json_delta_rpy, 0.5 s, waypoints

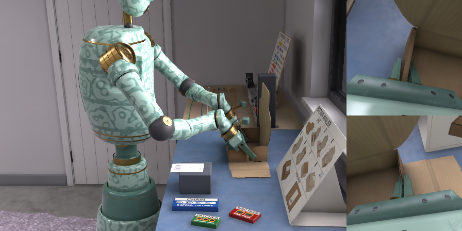R 556 -148 31, 67 5 -74, 7 -100 0, 2. L 531 80 25, 56 6 -83, 8 -100 -1, 17. Base. Camera 482 -1861 702, -13 95 -28, 99 13 -4

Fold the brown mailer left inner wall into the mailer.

{"right": {"position": {"x": -13.4, "y": -0.2, "z": 23.1}, "rotation": {"roll": -0.3, "pitch": 4.2, "yaw": 0.8}, "grip": 0.30}, "left": {"position": {"x": 2.9, "y": 3.6, "z": -5.6}, "rotation": {"roll": 0.0, "pitch": -1.1, "yaw": 0.5}, "grip": 0.00}, "base": {"forward": 0.2, "left": 0.2, "turn_left": 0.0}}
